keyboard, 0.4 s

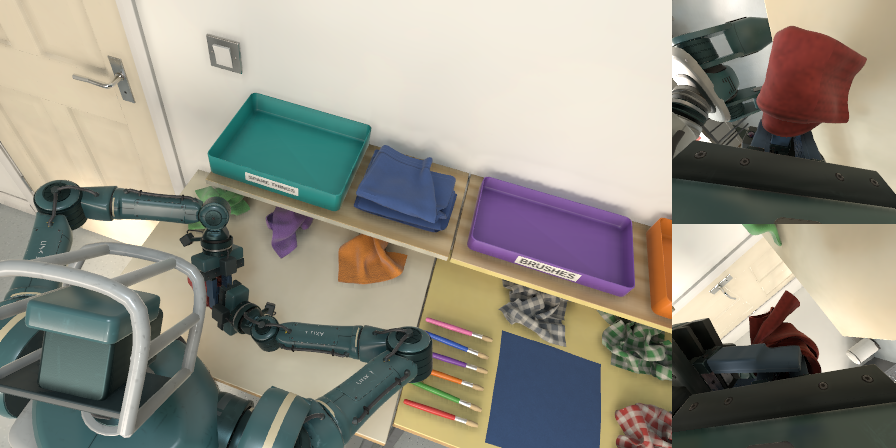R -236 997 549, -75 22 62, -10 89 -44, 12. L -197 991 517, 3 83 -56, 65 41 64, 26. Base. Camera 1167, 5 80 60, 100 -7 0

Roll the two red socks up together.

L> a5 f2 w4 i1 j1 x1
